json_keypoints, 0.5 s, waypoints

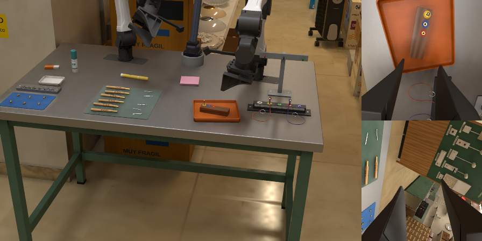R 383 -38 1028, 92 10 -37, 26 56 79, 55. L 433 260 918, -5 -17 -98, -100 1 5, 50. Camera 2029 650 1650, -83 -29 -47, -33 94 1
{"right": {"points": [272.1, -50.2, 1073.1, 373.1, -59.3, 998.7, 392.6, -17.5, 1058.1]}, "left": {"points": [438.4, 281.1, 1036.1, 397.8, 260.7, 919.7, 467.9, 260.1, 916.4]}}

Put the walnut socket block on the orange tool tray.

{"done": true}
